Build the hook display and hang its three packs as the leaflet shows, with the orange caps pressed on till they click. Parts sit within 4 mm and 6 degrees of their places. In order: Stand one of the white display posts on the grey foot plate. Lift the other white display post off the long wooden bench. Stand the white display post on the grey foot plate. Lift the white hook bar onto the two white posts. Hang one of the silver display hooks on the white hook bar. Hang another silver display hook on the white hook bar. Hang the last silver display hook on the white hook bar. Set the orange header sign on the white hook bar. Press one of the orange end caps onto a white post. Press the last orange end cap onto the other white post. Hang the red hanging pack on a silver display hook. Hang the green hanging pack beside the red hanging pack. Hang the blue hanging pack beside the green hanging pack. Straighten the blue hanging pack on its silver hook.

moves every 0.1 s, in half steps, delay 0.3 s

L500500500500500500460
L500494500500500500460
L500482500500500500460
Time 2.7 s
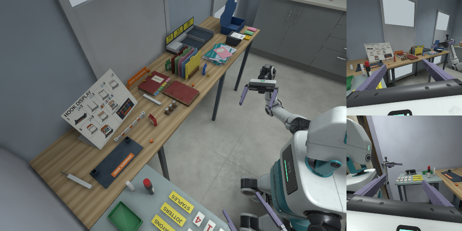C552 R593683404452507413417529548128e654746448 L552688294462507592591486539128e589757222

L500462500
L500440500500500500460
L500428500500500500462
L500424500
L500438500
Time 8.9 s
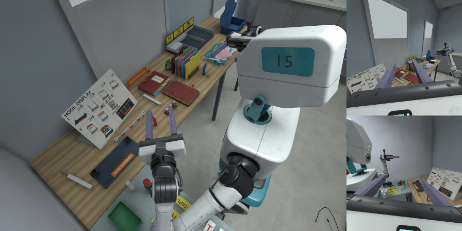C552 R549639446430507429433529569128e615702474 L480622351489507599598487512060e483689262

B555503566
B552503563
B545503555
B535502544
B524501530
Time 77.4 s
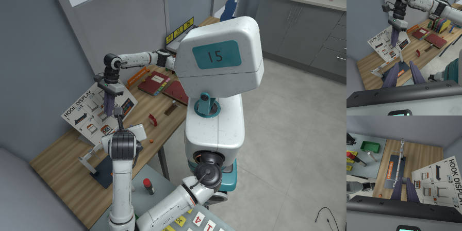C552 R404682393472587460420501559014e473654467 L445649352474571566593500536038e457661262

R489534426
R495536441
R496534464499502502500
R499532484
R501522494
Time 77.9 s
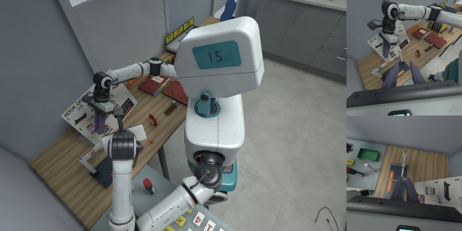C552 R398690372471587460420501560014e466656452 L445649352474571566593500536038e457661262

R501512498
R500506500
hold
hold
hold
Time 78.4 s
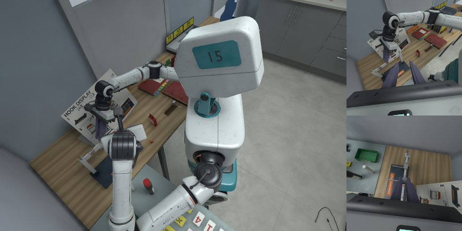C552 R398695370470586460420500560014e466659451 L445649352474571566593500536038e457661262

R499502502
R499506502500498500500
R499510502
R499510502
R499510502
R499510502
R500510500
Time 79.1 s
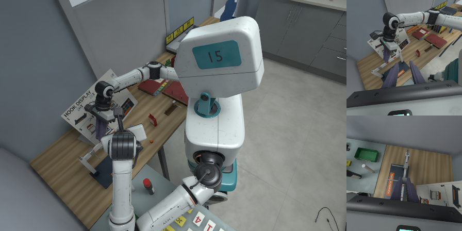C552 R398697370470586459420500560014e466660452 L445649352474571566593500536038e457661262

R500508500
R500508500
R500510500
R500510500
R500510500
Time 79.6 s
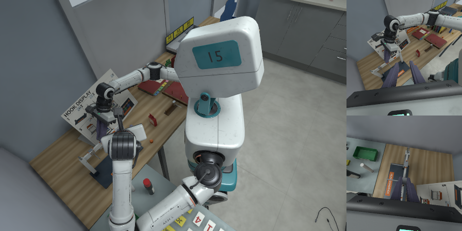C552 R398699370470586459420500560014e466661452 L445649352474571566593500536038e457661262

R500510500
R500510500
R500508500
R500510500
R500510500
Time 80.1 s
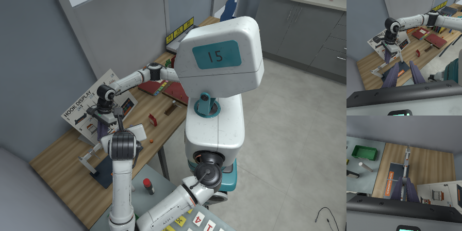C552 R398702370470586459420500560014e466663452 L445649352474571566593500536038e457661262

R500510500
R500508500
hold
R500504500503500499500
hold
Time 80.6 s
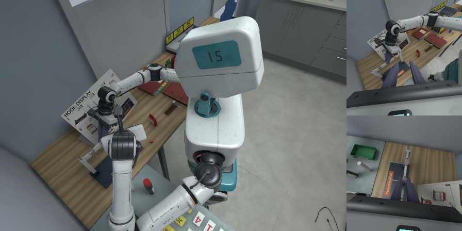C552 R398705370470586459420500560014e466664453 L445649352474571566593500536038e457661262

hold
R499502502500498500519
R499500502
hold
hold
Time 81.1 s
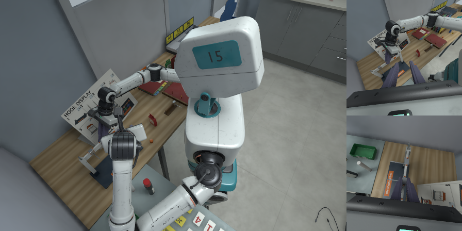C552 R398705370470587460420500559014e466663452 L445649352474571566593500536038e457661262

hold
R500500500499500502500
hold
hold
hold
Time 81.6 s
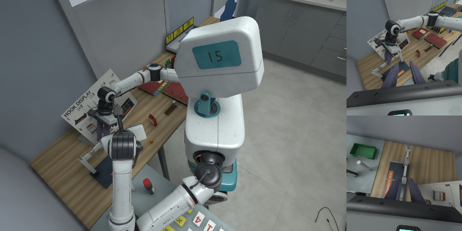C552 R398705370470587460419500559033e466664453 L445649352474571566593500536038e457661262

R502492501
R504484505
R507472508
R508462511501502498500
R511452514
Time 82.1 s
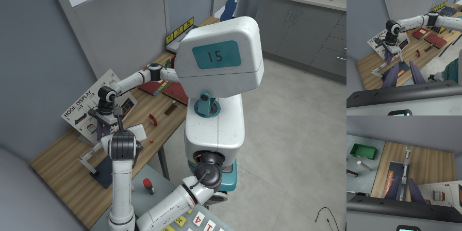C552 R398703371470586460419499559033e466663453 L445649352474571566593500536038e457661262

R513448523
R513450540
R513456557500500500503
R513464574
R516470587
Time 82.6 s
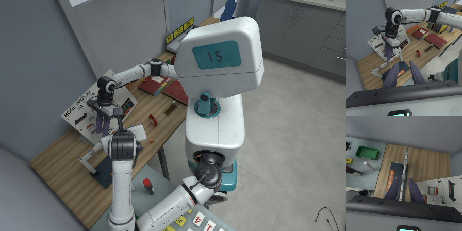C552 R401690377470587460420500560033e468657458 L445649352474571566593500536038e457661262

R525476590
R538482587
R552490583
R563496578
R570500574e568502565
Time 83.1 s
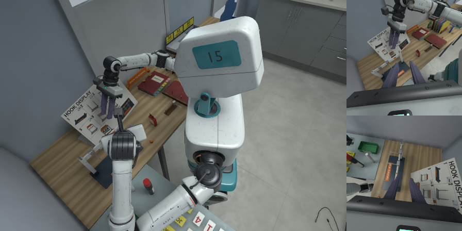C552 R408682400469586460420499560036e478656474 L445649352474571566593500536038e457662262

R572500574
R572500574501502498500
R571500575
R571500575
R572502574
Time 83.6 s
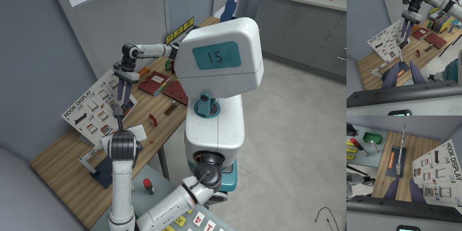C552 R427682422469586461420499561036e498658492 L445649352474571566593500536038e457662262

R571506571
R571512568
R570526561
R568540551
R567554544
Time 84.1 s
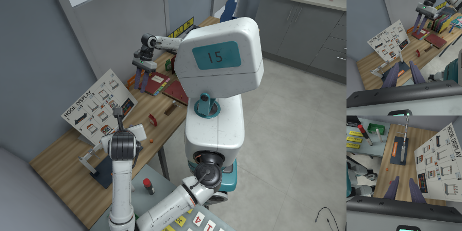C552 R447683442469587461421499561036e525659503 L445649352475571566593500536038e457662262

R567566539
R567570537502500501500
R567570537
R566570539e591482468
R566570539
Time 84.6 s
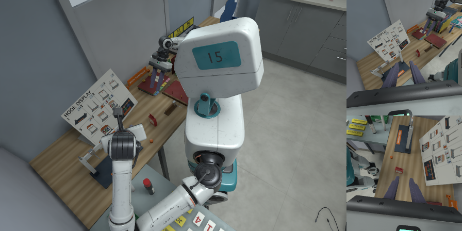C552 R464697454469587461420499561036e551658503 L445649352475571566593500536038e457662262

R567570537
R565570536
R556568531
R547566527
R533560515
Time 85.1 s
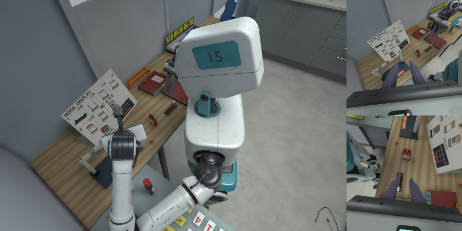C552 R482717464468586461421498561036e577652494 L445649352474571566593500536038e457662262

R515550506e504504500
R504534500
R498520499
R498510499
hold
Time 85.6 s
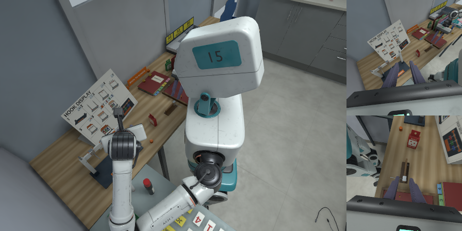C552 R491733468468587461420498561036e583650489 L445649352474571566593500536038e457661262

hold
hold
R500504500
R498508499499500497500
R496516495
R492524494498500499500
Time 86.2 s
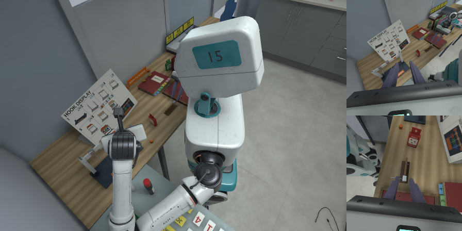C552 R491735468469587461421498561036e583650490 L445649352474571566593500536038e457661262

R490528493498498499500
R493528492499498497500
R495522493
R497516494
R497510496
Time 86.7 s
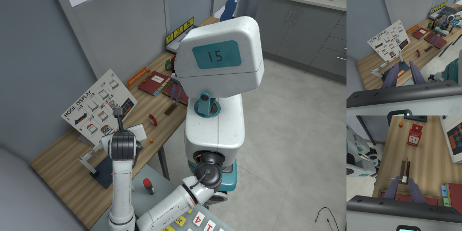C552 R490740467470587460420500560036e578651493 L445649352474571566593500536038e457661262

R498506499
hold
hold
R500500500500500500464
hold
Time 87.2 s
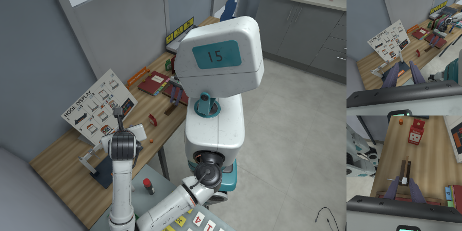C552 R488744466471587460420501560036e575652494 L445649352474571566593500536038e457661262

hold
hold
hold
hold
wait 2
R500494500
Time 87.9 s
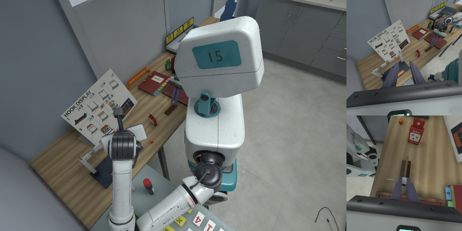C552 R488744466471587460420501560014e575652494 L445649352474571566593500536038e457661262

R500488500
R500476500
R500464500
R500456500
R499450497e514502489
R493442492e515506492
R485436485
